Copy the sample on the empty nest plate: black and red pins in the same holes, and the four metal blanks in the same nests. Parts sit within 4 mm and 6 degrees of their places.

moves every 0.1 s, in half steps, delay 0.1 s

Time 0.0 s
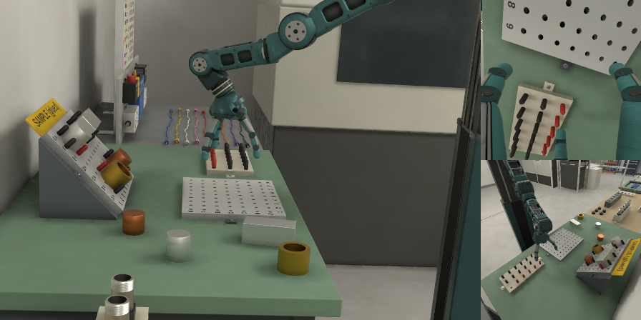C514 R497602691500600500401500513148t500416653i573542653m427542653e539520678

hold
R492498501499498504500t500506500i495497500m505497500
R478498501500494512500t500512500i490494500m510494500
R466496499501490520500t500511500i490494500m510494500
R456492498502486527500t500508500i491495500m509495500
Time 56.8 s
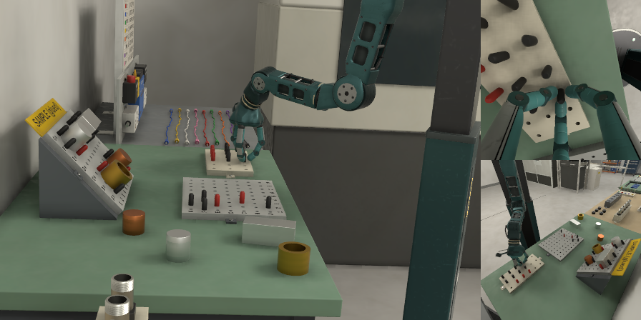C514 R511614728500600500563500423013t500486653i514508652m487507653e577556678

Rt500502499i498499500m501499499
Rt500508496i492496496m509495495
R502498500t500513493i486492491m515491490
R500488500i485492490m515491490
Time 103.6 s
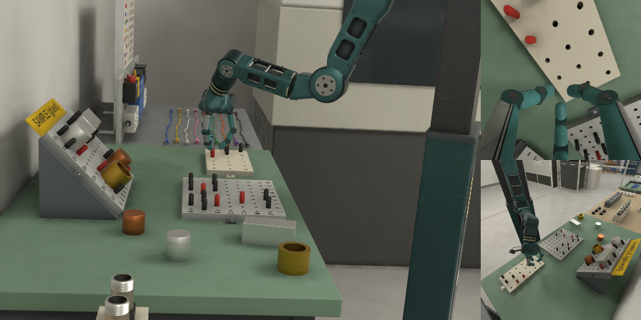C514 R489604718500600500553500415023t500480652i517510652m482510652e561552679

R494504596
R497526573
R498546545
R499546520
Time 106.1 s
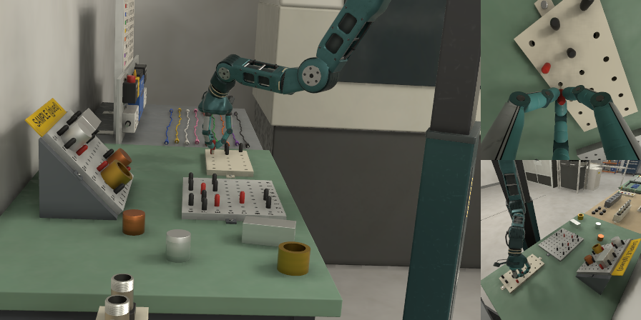C514 R488607737499600500553501415005t500489651i510506651m491505651e555548689

R494462422500492498500
R491480402500490498500
R493494396500488500500
R493500396498488500500
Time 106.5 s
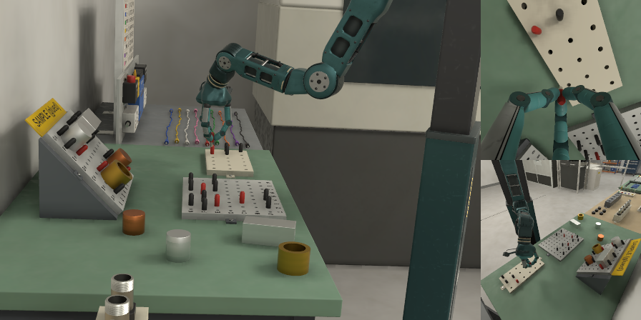C514 R486599720500600501559501419005t500489651i510506651m491505651e558550683

R493500396498488498500
R493500396500488498500
R493502396500490500500
R493502396498490500500
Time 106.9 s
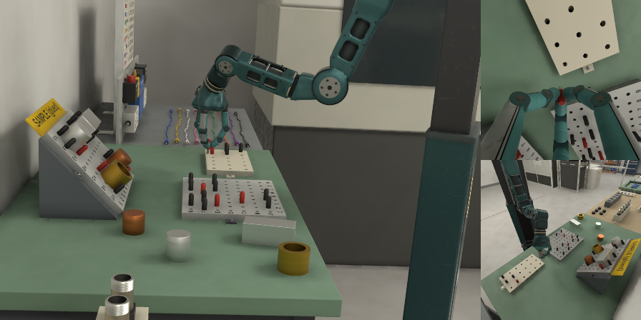C514 R485600697500600501566501425005t500489651i510506651m491505651e561552675

R493504398498488500500
R495520412498490500500
R496538434498494500500
R497542464498496500500
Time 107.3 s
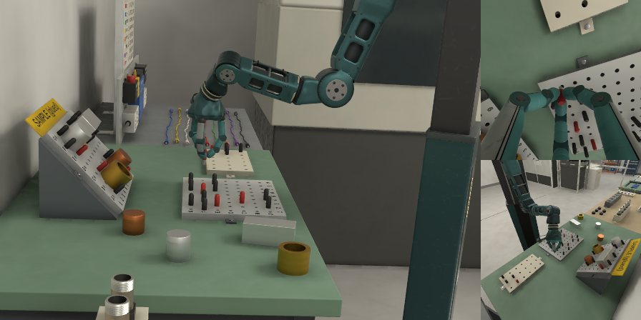C514 R483603676499600501571501430005t500489651i510506651m491505651e562553668

R499536490
R500522500
hold
R500500500500500500500
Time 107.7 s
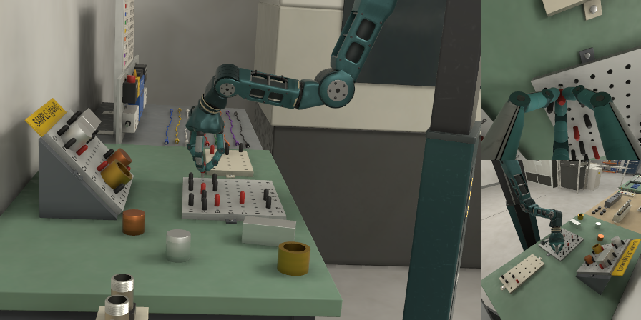C514 R483609673500600500572500431005t500489651i510506651m491505651e562553667

hold
R500500500
R500504500
R500508500
R500510500
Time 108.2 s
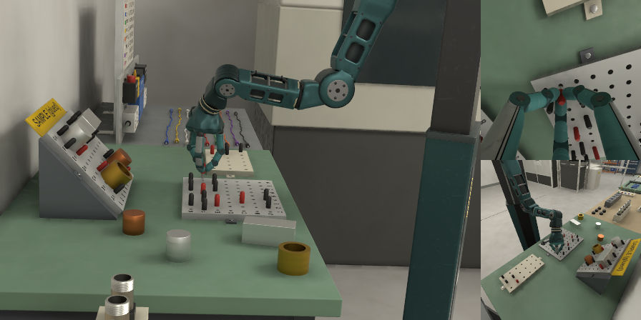C514 R483610673500600500572500431005t500489651i510506651m491505651e562553667

R500510500
R500510500
R500510500
R500510500
